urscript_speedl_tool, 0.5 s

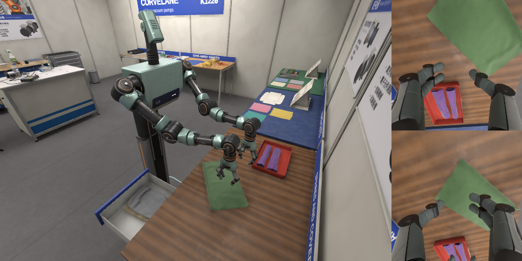R 153 714 625, 1 100 0, -72 0 70, 47, tips 0 -33 145, 12 31 146, -12 31 147. L 286 712 775, 1 100 0, -74 0 68, 47, tips 0 32 145, 12 -31 147, -12 -31 147. Base. Camera 1716, -1 55 84, 100 2 0

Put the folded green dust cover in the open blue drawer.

speedl(in_tool([-0.001, 0.001, -0.001, 0.00, 0.00, 0.00]), a=5) # right
rq_move(161) # right
set_thumb([0.000, 0.000, 0.000]) # right
set_index([0.000, 0.000, 0.000]) # right
set_middle([0.000, 0.000, 0.000]) # right
speedl(in_tool([-0.002, 0.001, -0.001, 0.00, 0.00, 0.00]), a=5) # left
rq_move(161) # left
set_thumb([0.000, 0.000, 0.000]) # left
set_index([0.000, 0.000, 0.000]) # left
set_middle([0.000, 0.000, 0.000]) # left
set_base([-0.030, 0.208, -0.357])
